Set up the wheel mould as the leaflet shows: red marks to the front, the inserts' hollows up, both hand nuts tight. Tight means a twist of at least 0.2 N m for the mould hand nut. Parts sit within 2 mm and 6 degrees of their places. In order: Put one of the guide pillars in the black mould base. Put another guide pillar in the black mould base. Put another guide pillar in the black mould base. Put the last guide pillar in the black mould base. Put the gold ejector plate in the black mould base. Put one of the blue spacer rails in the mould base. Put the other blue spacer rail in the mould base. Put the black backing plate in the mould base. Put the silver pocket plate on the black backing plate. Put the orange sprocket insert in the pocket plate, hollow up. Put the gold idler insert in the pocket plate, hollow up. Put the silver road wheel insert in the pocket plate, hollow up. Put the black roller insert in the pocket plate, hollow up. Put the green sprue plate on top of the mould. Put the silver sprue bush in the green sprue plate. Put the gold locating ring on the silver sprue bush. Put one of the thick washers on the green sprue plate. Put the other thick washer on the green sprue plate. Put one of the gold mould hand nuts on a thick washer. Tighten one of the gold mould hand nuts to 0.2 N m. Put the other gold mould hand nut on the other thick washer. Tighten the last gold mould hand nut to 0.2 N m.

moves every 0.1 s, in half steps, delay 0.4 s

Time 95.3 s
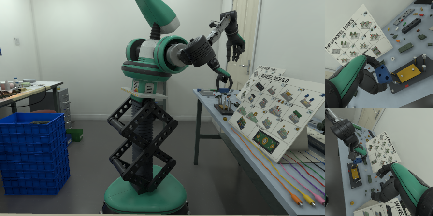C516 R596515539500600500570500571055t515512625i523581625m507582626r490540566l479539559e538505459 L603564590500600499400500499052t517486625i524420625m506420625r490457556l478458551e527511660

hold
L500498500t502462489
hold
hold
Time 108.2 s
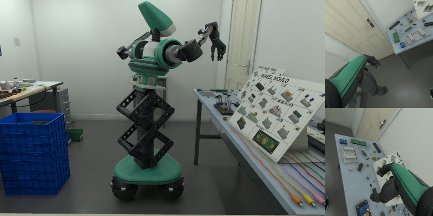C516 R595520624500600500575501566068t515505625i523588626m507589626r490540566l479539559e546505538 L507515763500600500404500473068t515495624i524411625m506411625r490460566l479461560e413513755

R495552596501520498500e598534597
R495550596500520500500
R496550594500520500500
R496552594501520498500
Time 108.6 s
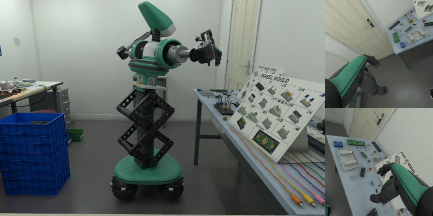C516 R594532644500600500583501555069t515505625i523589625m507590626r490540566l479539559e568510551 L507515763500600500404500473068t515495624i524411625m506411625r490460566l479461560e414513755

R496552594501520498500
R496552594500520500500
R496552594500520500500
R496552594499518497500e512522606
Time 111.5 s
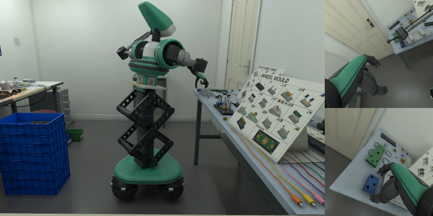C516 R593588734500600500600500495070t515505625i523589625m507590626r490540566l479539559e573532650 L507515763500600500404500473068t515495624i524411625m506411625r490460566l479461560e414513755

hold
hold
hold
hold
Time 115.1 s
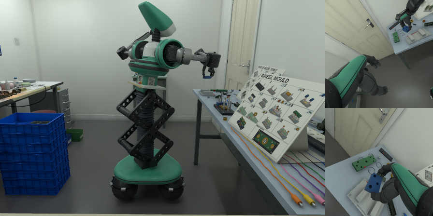C516 R604556712500600500592499539052t515511624i524578625m506578625r490542556l478541551e591519617 L507515763500600500404500473068t515495624i524411625m506411625r490460566l479461560e413513755

R531506442499466502500e492504420
R529510445500468500500
R526508450500470500500
R521508459500476500500
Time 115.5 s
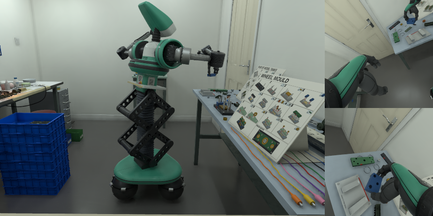C516 R611552699500600500579500562052t515511624i524578625m506578625r490542556l478541551e591518599 L507515763500600500404500473068t515495624i524411625m506411625r490460566l479461560e413513755

R516504470500484500500
R509502482500490500500
hold
hold
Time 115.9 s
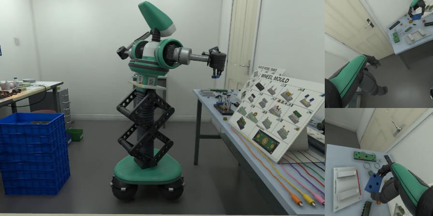C516 R617555688500600500563500578052t515511624i524578625m506578625r490542556l478541551e589519585 L507515763500600500404500473068t515495624i524411625m506411625r490460566l479461560e413513755

hold
hold
hold
R498496499
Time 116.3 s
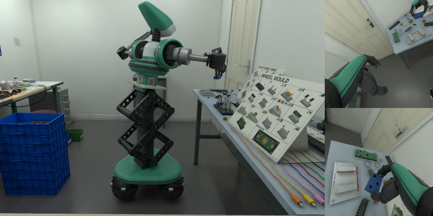C516 R618556686500600500560500580052t515511624i524578625m506578625r490542556l478541551e588519583 L507515763500600500404500473068t515495624i524411625m506411625r490460566l479461560e413513755

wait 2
B500500499
B502501491
B504502475
B506503459
B508503446
B510503438
B510503434
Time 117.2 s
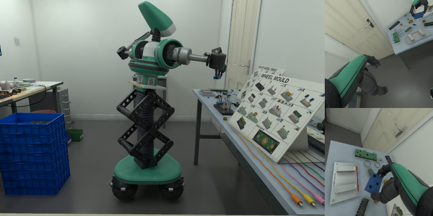C516 R619555684500600500561500579052t515511624i524578625m506578625r490542556l478541551e586519580 L510515763500600500403500475068t515495624i524411625m506411625r490460566l479461560e418513758

B509504436
B508503444
B506502457
B504502473
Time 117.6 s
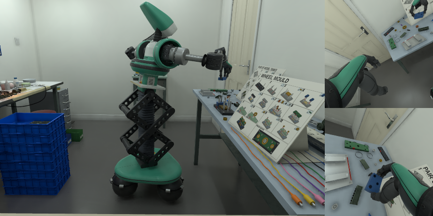C516 R626556663500600500574500568052t515511624i524578625m506578625r490542556l478541551e576519565 L532515759500600500400500491068t515495624i524411625m506411625r490460566l479461560e441513770

B502501486
B502501486
B503503473
B505505456
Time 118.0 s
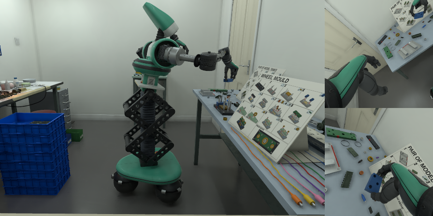C516 R629556643500600500583500556052t515511624i524578625m506578625r490542556l478541551e566519555 L550515752500600500400500507068t515495624i524411625m506411625r490460566l479461560e460513777

B507506444
B508507437
R500498500 B508507434
B508506437
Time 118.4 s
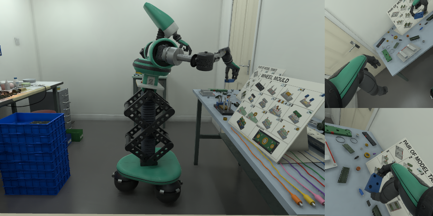C516 R628555634500600500587500550052t515511624i524578625m506578625r490542556l478541551e559519551 L557515749500600500401500513068t515495624i524411625m506411625r490460566l479461560e471513780

B506505446
B504504460
B503503476
B502502488
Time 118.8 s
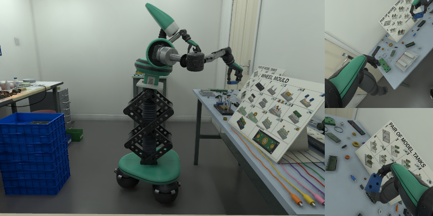C516 R626556611500600500594500533052t515511624i524578625m506578625r490542556l478541551e541519542 L578515737500600500405500532068t515495624i524411625m506411625r490460566l479461560e499513783

B501502484
B502504470
B504506454
B505508443
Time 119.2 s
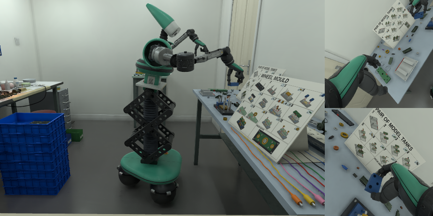C516 R622556598500600500597500523052t515511624i524578625m506578625r490542556l478541551e533519539 L587515728500600500409500541068t515495624i524411625m506411625r490460566l479461560e511513783

B505509436
B505509434
B505508438
B504507448
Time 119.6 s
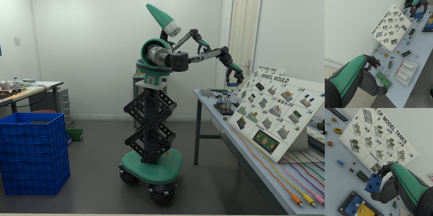C516 R617555586500600500599500512052t515511624i524578625m506578625r490542556l478541551e519519536 L596515720500600500414500551068t515495624i524411625m506411625r490460566l479461560e529513782

B502505461
B501503478
hold
Rt504538490m499481495r499501500
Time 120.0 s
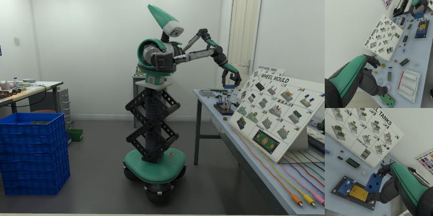C516 R604556567500600500600500494052t515511624i524578625m506578625r490542556l478541551e500519536 L609515702500600500425500566068t515495624i524411625m506411625r490460566l479461560e553513776

hold
hold
R504500486500494500500
R509504475500488500500
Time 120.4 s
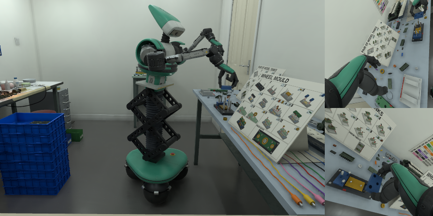C516 R600556562500600500599500488052t515511624i524578625m506578625r490542556l478541551e495519537 L612515696500600500429500570068t515495624i524411625m506411625r490460566l479461560e558513774

R510514465500484500500
R509524463500482500500
R507530476
R502528492500496500500
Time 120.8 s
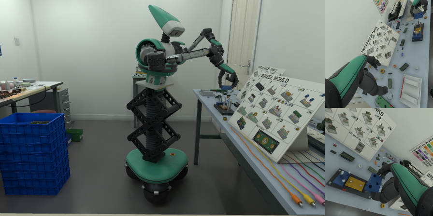C516 R600556560500600500600500491052t516511624i524578625m506578625r489543556l478541551e495520537 L612515696500600500429500570068t515495624i524411625m506411625r490460566l479461560e558513774

R498516501
hold
Rt502538491m500481495
hold
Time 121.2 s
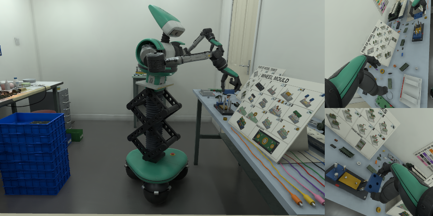C516 R602562554500600500600500501052t516511624i524578625m506578625r489543556l478541551e495522537 L612515696500600500429500570068t515495624i524411625m506411625r490460566l479461560e558513774

R500498500
hold
hold
hold
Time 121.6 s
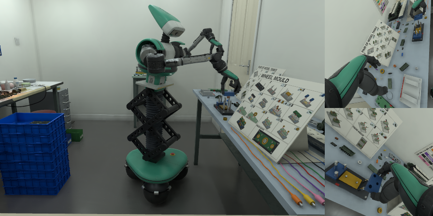C516 R602564554500600500600500501052t516511624i524578625m506578625r489543556l478541551e495522537 L612515696500600500429500570068t515495624i524411625m506411625r490460566l479461560e558513774

hold
hold
R497496499
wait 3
R503500501504500500500
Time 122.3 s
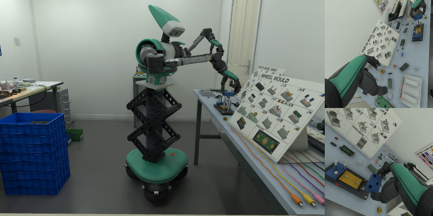C516 R602564554500600500600500501052t515511624i524578625m507578626r489543556l478541551e495522537 L612515696500600500429500570068t515495624i524411625m506411625r490460566l479461560e558513774

R504502500
R504504500504502500500
R502504499
R500504500500500500500
R497502499
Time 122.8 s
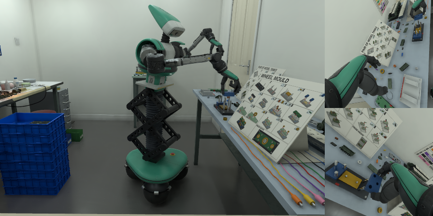C516 R602564554500600501600500501052t515511624i524578625m507578626r489543556l478541551e495523537 L612515696500600500429500570068t515495624i524411625m506411625r490460566l479461560e558513774

R498502501
R500502500
R500502500
hold
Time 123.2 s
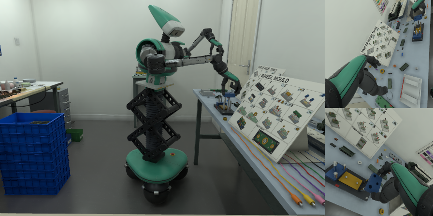C516 R603566554500600502600500501052t515511624i524578625m507578626r489543556l478541551e495523537 L612515696500600500429500570068t515495624i524411625m506411625r490460566l479461560e558513774

hold
hold
hold
hold
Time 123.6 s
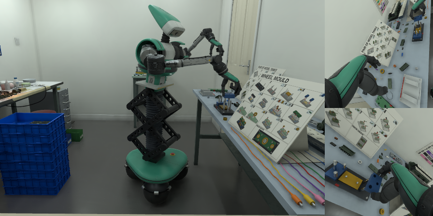C516 R603567554500600502600500501052t515511624i524578625m507578626r489543556l478541551e495524537 L612515696500600500429500570068t515495624i524411625m506411625r490460566l479461560e558513774

hold
R498502501
R498512501
R500526500
R500534500
R500522500
hold
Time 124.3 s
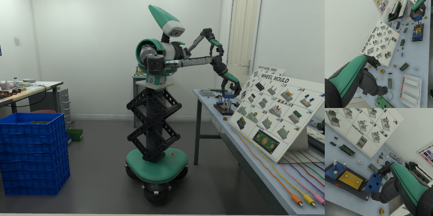C516 R603568554500600502600500501052t515511624i524578625m507578626r489543556l478541551e495524537 L612515696500600500429500570068t515495624i524411625m506411625r490460566l479461560e558513774

hold
R498496501
hold
hold
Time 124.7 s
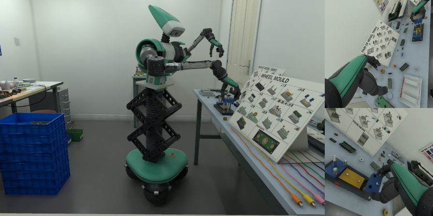C516 R603573554500600502600500501052t515511624i524578625m507578626r489543556l478541551e495526538 L612515696500600500429500570068t515495624i524411625m506411625r490460566l479461560e558513774

hold
R500530500
R500562500
R500564500e502516504
R500540500
R500522500
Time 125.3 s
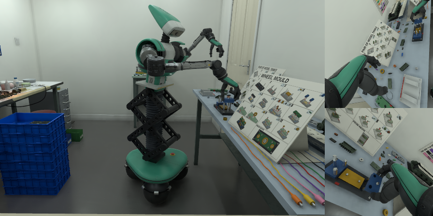C516 R603574554500600502600500501052t515511624i524578625m507578626r489543556l478541551e495527538 L612515696500600500429500570068t515495624i524411625m506411625r490460566l479461560e558513774

R500512500
hold
hold
hold
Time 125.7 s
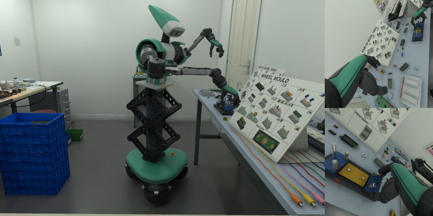C516 R603586554499600502600501501052t515511624i524578625m507578626r489543556l478541551e495530539 L612515696500600500429500570068t515495624i524411625m506411625r490460566l479461560e558513774

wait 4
R500500500t501520498i499490499m500490498
Rt499500500i500499500m500499500
Rt500499500i500501500m500501500
R497498499t500499500i500502500m500502500
Rt500499500i500502500m500502500
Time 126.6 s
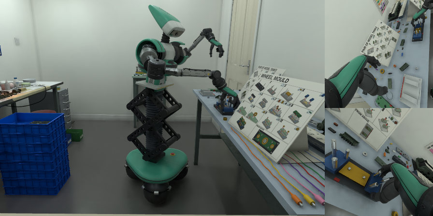C516 R603587554500600502600500501052t515511624i524578625m507578626r489543556l478541551e495530539 L612515696500600500429500570068t515495624i524411625m506411625r490460566l479461560e558513774

Rt500498500i500503500m500503500
Rt500495500i500508500m500508500r500498503l500500502
Ri500509500r501497504l500499503
Rt500498500i499505500r500498507l501498506
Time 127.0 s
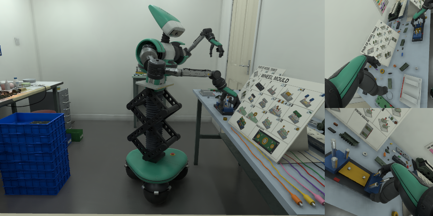C516 R603587554500600502600500501057t515508624i524580625m507580626r489543556l478541551e495530539 L611515696500600500429500570068t515495624i524411625m506411625r490460566l479461560e558513774

Rr500499505
Rt500501500r500500504l500500503
Rt500501500l500500502
Rt500501500r500500502
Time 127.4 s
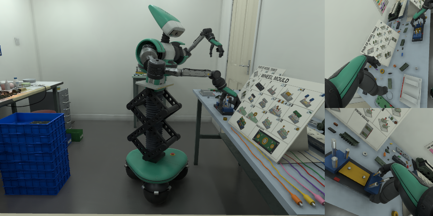C516 R603587554500600502600500501070t515504625i524588625m507588626r490540560l478540554e495530539 L611515696500600500429500570068t515495624i524411625m506411625r490460566l479461560e558513774

Rm499500499r500500502l501499502
Rl501500501
R500490500l501500501 L506506503500498500500t500501500i500499500m500499500
R500472500 L522516511500492500500
R500454500 L537528518500486500500
R501442502 L553540526500482500500
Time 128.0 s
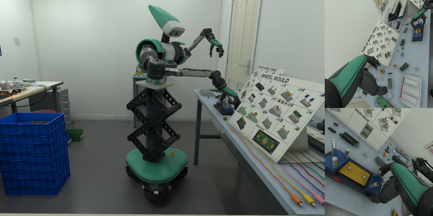C516 R603587554500600502600500501068t515505624i523588625m506588625r490540566l479539559e495530539 L611515696500600500429500570068t515495624i524411625m506411625r490460566l479461560e558513774

R495432503 L565550531499478498500
R488418500 L571556534499476498500
R471412497500502500500 L575558537499474498500
R449418494500506500500e457462487 L575560537501474497500
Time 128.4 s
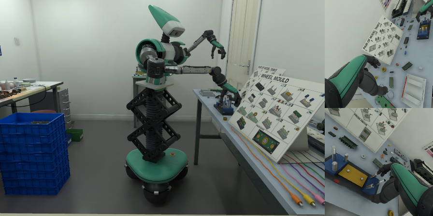C516 R603579554500600502600500501068t515505624i523588625m506588625r490540566l479539559e495528538 L619521700500600500423500563070t515495624i524411625m506410625r490460566l479461560e556513774

R430428493500508500500 L575560537501474497500
R418436492501508502500 L575558537501474497500
R413444491499508503500 L576560536501474497500
R411446492499508503500 L576560536501474497500
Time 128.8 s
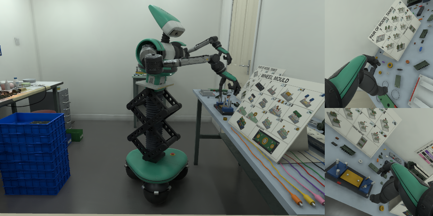C516 R597561554500600502600500498068t515505624i523588625m506588625r490540566l479539559e489521536 L635534707500600499412500548070t515496624i524411625m506410625r490460566l479461560e556512775

R411446492501508502500 L576558536499474498500
R411446492501508502500 L576558536501474497500
R413446491500508500500 L576560534501474497500
R413446491501508502500 L576558534501474497500
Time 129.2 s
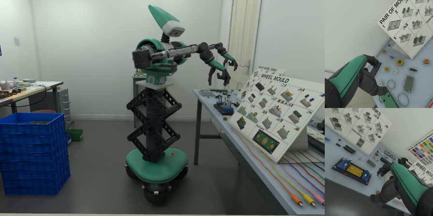C516 R579548552500600501600500492068t515505624i523588625m506588625r490540566l479539559e472515535 L651547715501600500405501531070t515496624i524411625m506410625r490460566l479461560e561511773

R410446490501508502500 L576558536501474497500
R410446490499508503500 L576558536501472497500
R413446491499508503500 L576558536501472497500
R413446491501508502500 L577558533501474497500
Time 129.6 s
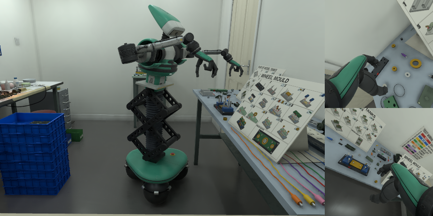C516 R560536550501600501599499486068t515505624i523588625m506588625r490540566l479539559e454509540 L668559722501600500401501512070t515496624i524411625m506410625r490460566l479461560e570511769

R417448490501508502500e441500542 L572556531501476497500
R426454490501506502500e452506538 L564548529501478497500e548508454
R440464494501504502500e464506531 L554538523501482497500e540504456
R454472495500504500500 L541526516500486496500
